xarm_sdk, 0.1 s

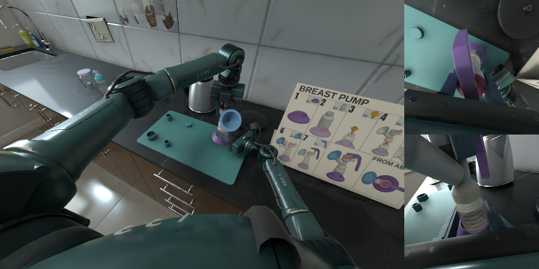R 591 96 54, 48 87 -14, 88 -48 0, 47. L 592 99 150, 2 -1 -100, 3 -100 2, 44. Base. Head 19 46. Camera 106 26 528, 66 23 -72, 33 -95 0
right.set_servo_cartesian([590.5, 96.3, 53.9, -178.5, -82.2, 59.8])
right.set_gripper_position(364)
left.set_servo_cartesian([592.4, 99.0, 149.6, 179.1, -0.9, 2.0])
left.set_gripper_position(338)
base.move(0.0, 0.0, 0.0)
head.move(19.0, 45.9)

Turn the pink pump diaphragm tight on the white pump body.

right.set_servo_cartesian([590.2, 96.0, 54.4, -177.7, -82.6, 59.0])
right.set_gripper_position(292)
left.set_servo_cartesian([592.3, 99.6, 149.6, 179.1, -0.9, -4.1])
left.set_gripper_position(262)
base.move(-0.1, 0.1, 0.0)
